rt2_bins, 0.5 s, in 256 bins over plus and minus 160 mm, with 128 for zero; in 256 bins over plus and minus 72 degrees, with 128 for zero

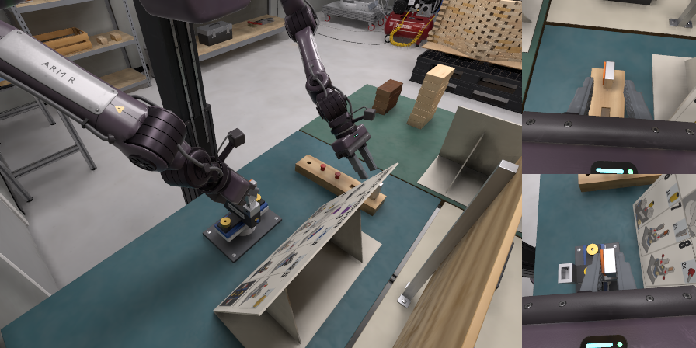R 355 -269 989, 14 65 -75, 98 -22 0, 16. L 561 18 916, 69 -15 -71, -21 -98 0, 40. Base. Camera 620 -633 1455, -39 61 -68, 85 53 -2

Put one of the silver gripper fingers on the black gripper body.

0 127 129 127 128 128 128 255 128 128 128 128 128 128 163 128 128 128
